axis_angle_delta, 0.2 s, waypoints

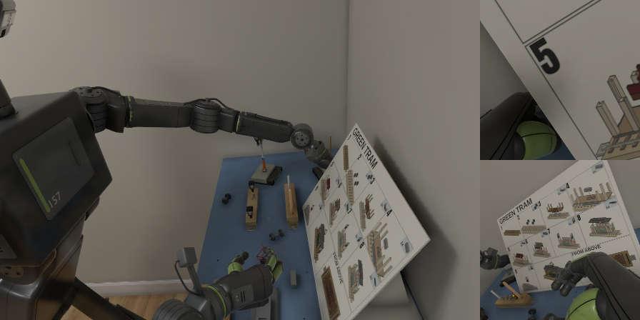R 462 -8 130, -5 94 -35, 100 5 0, 30, tips 15 24 124, 24 69 125, 6 69 126, -10 40 66, -21 39 59. L 675 346 12, 1 -19 -98, -100 -3 -1, 0, tips 33 -78 95, 29 -111 121, 5 -40 64, -10 -37 59, -22 -37 55. Base. Camera 571 -480 635, -20 85 -49, 98 14 -14

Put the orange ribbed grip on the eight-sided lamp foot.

right position: 0.0 0.0 0.0; gripper: 3.0; thumb: 0.0 0.0 0.0; index: 0.0 0.0 0.0; middle: 0.0 0.0 0.0; ring: 0.0 0.0 0.0; little: 0.0 0.0 0.0
left position: -0.7 0.3 -0.2; rotation: 0.06 1.00 0.07 0.5; thumb: 0.0 0.0 0.0; index: -0.1 0.4 0.1; middle: 0.0 0.0 0.0; ring: 0.0 0.0 0.1; little: 0.0 0.0 0.0
base: 0.0 0.0 0.0
